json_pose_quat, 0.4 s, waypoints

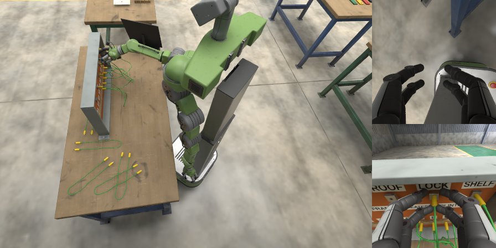R 772 138 1114, 68 64 -37, 69 -73 0, 22, tips 18 -19 147, 18 19 146, -18 10 143, -18 -8 142. L -148 274 571, -27 11 -96, 96 1 -27, 40, tips 18 28 147, 18 -28 147, -18 -28 147, -18 28 147. Base. Camera -256 687 2112, 23 -44 -87, -80 -59 8
{"right": {"position": [0.772, 0.138, 1.114], "rotation": [0.206, -0.770, -0.306, -0.520], "gripper": 0.022, "thumb": [0.018, -0.019, 0.147], "index": [0.018, 0.019, 0.146], "middle": [-0.018, 0.010, 0.143], "ring": [-0.018, -0.008, 0.142]}, "left": {"position": [-0.148, 0.274, 0.571], "rotation": [0.138, -0.703, -0.696, 0.056], "gripper": 0.040, "thumb": [0.018, 0.028, 0.147], "index": [0.018, -0.028, 0.147], "middle": [-0.018, -0.028, 0.147], "ring": [-0.018, 0.028, 0.147]}, "base": [0.000, 0.000, 0.000]}

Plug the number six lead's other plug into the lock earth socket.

{"right": {"position": [0.770, 0.135, 1.113], "rotation": [0.206, -0.768, -0.305, -0.524], "middle": [-0.019, 0.004, 0.142], "ring": [-0.018, -0.001, 0.139]}, "left": {"position": [-0.147, 0.275, 0.571], "rotation": [0.138, -0.703, -0.696, 0.057], "index": [0.018, -0.028, 0.146], "middle": [-0.018, -0.028, 0.146], "ring": [-0.018, 0.028, 0.146]}, "base": [0.000, 0.000, 0.001]}
